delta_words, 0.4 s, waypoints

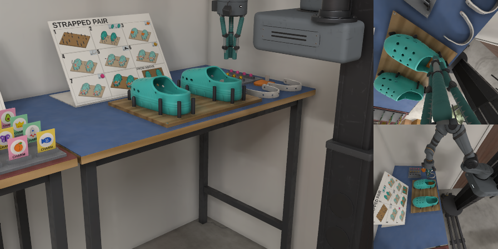R 150 299 1629, -1 100 2, 89 0 45, 16. Base. Camera 449, 0 32 95, 100 0 0

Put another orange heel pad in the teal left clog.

R right 67 down 1 away 88 tipaway 2 cw 37 tipleft 5 B500500500
